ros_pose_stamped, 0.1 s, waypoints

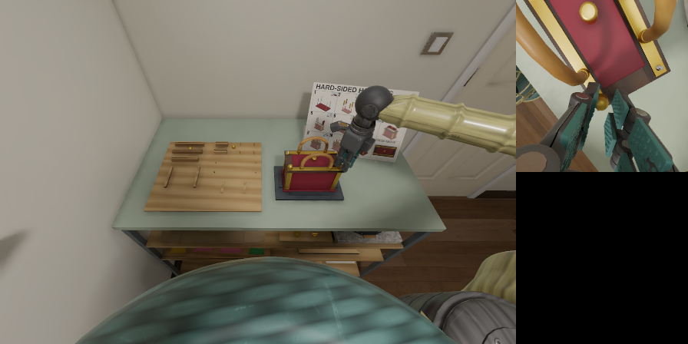R 550 -389 178, 1 1 -100, 54 -84 0, 19. Base. Head -10 51. Camera 125 -14 721, 62 -11 -78, -17 -99 0
pose: {position: {x: 0.5498, y: -0.3894, z: 0.1779}, orientation: {x: -0.960, y: -0.279, z: -0.004, w: 0.003}}
gripper: {position: 0.0186}
base: {forward: 0.0000, left: 0.0000, turn_left: 0.000}
head: {pan: -0.173, tilt: 0.889}

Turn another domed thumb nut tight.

pose: {position: {x: 0.5506, y: -0.3876, z: 0.1690}, orientation: {x: -0.954, y: -0.300, z: -0.004, w: 0.003}}
base: {forward: 0.0004, left: 0.0001, turn_left: 0.000}
head: {pan: -0.168, tilt: 0.888}
